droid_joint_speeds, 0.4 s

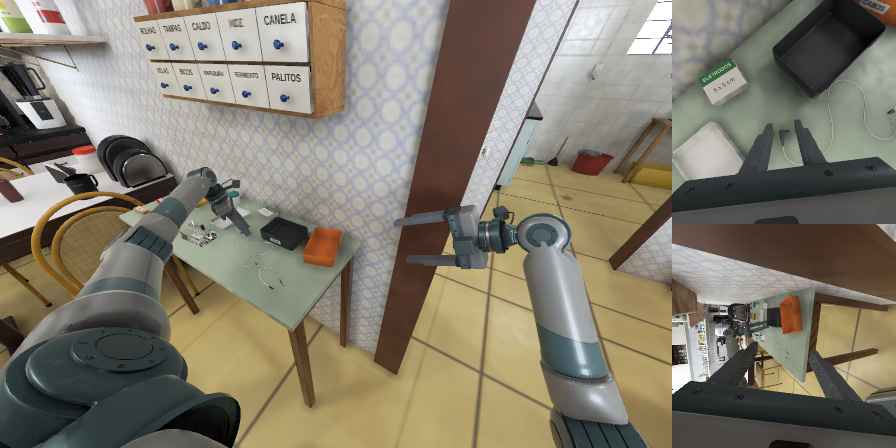R joints 48 4 -28 102 73 -86 68, 601 131 1021, 3 87 -49, -9 -48 -87, 95. L joints 39 64 -16 51 -104 87 -62, 579 759 819, 29 -19 -94, -56 -83 0, 39. Torso joints 660. Camera 130 49 1401, 69 42 -59, 52 -85 0

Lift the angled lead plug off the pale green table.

[0.00, 0.00, 0.00, 0.00, 0.00, 0.00, 0.00, 0.26, 0.03, -0.01, -0.01, -0.04, -0.01, 0.00, -0.02, 0.72, 0.000]
